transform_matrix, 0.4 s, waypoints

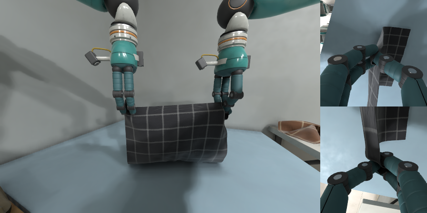R 461 -208 151, 1 -1 -100, 99 -11 1, 0, tips 0 2 141, 12 1 147, -12 6 149. L 464 49 155, 1 -1 -100, 100 -1 1, 0, tips 0 4 145, 12 -2 146, -12 -2 147. Base. Head -5 8. Camera 194 -8 197, 99 -9 -14, -9 -100 0
right matrix: 0.105 0.994 0.006 0.461 0.994 -0.105 -0.007 -0.208 -0.006 0.007 -1.000 0.151; gripper: 0.000; thumb: 0.000 0.002 0.141; index: 0.012 0.001 0.147; middle: -0.012 0.006 0.149
left matrix: 0.007 1.000 0.012 0.464 1.000 -0.007 -0.013 0.049 -0.013 0.012 -1.000 0.155; gripper: 0.000; thumb: 0.000 0.004 0.145; index: 0.012 -0.002 0.146; middle: -0.012 -0.002 0.147
base: 0.000 0.000 0.000
head: -0.087 0.141

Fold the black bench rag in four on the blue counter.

right matrix: 0.105 0.994 -0.003 0.427 0.994 -0.105 -0.006 -0.209 -0.007 -0.002 -1.000 0.121; thumb: 0.000 0.022 0.128; index: 0.012 -0.021 0.133; middle: -0.012 -0.021 0.133
left matrix: 0.009 1.000 0.004 0.431 1.000 -0.009 -0.010 0.049 -0.010 0.004 -1.000 0.125; thumb: 0.000 -0.022 0.127; index: 0.012 0.020 0.133; middle: -0.012 0.021 0.133
